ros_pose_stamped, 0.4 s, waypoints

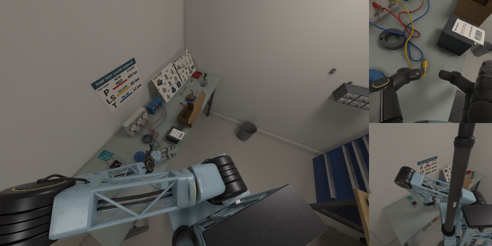R 470 208 70, 62 -37 -69, -42 -90 11, 37, tips 0 -32 158, 30 122 159, 0 28 160, -30 125 157. Base. Camera 8 176 987, 56 -23 -80, -38 -93 0
pose: {position: {x: 0.4697, y: 0.2080, z: 0.0701}, orientation: {x: 0.902, y: -0.177, z: 0.370, w: 0.131}}
gripper: {position: 0.0369}
thumb: {thumb_x: 0.0000, thumb_y: -0.0317, thumb_z: 0.1577}
index: {index_x: 0.0303, index_y: 0.1219, index_z: 0.1595}
middle: {middle_x: 0.0000, middle_y: 0.0285, middle_z: 0.1603}
ring: {ring_x: -0.0303, ring_y: 0.1245, ring_z: 0.1568}
base: {forward: 0.0000, left: 0.0000, turn_left: 0.000}

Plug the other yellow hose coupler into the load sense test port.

pose: {position: {x: 0.4630, y: 0.2105, z: 0.0812}, orientation: {x: 0.902, y: -0.178, z: 0.371, w: 0.133}}
gripper: {position: 0.0365}
thumb: {thumb_x: 0.0000, thumb_y: -0.0318, thumb_z: 0.1581}
index: {index_x: 0.0303, index_y: 0.1259, index_z: 0.1556}
middle: {middle_x: 0.0000, middle_y: 0.0286, middle_z: 0.1602}
ring: {ring_x: -0.0303, ring_y: 0.1243, ring_z: 0.1573}
